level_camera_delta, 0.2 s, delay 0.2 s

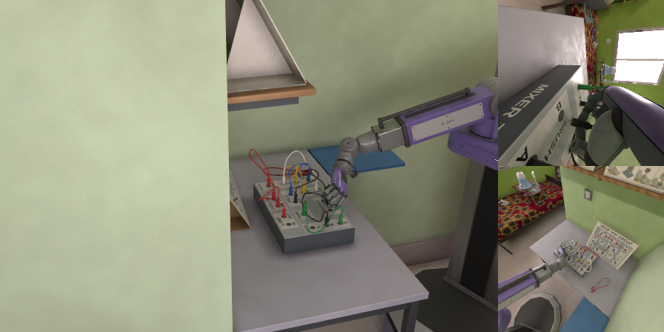R 258 1032 1657, -70 68 -21, 29 0 -96, 0, tips 17 37 104, 22 57 104, 7 32 70, -7 29 64, -17 31 56. Base. Camera 1928, 0 47 88, 100 0 0

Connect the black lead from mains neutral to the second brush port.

R502509497500500500501t502509494i499491494r500500498l501500501 B500500500
